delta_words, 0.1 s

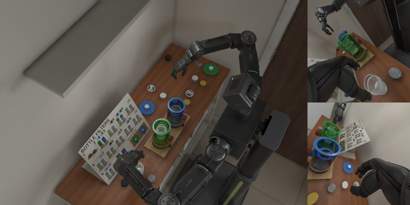R 152 1452 1086, 0 100 0, -94 0 -34, 30, tips 13 18 104, 20 61 105, 5 60 105, -8 34 55, -18 32 50. L -77 1558 602, 0 100 0, -53 0 -85, 68, tips 13 1 104, 20 -80 106, 6 -80 105, -8 -34 55, -18 -33 50. Base. Camera 1704, 0 85 53, 100 0 0

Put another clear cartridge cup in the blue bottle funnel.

R right 0t500499500i499500501m500500500r500500500l500500500 L down 16 near 1 tipaway 0 close 5t500497500i500503500m500503500r500500500l500500499 B500500500
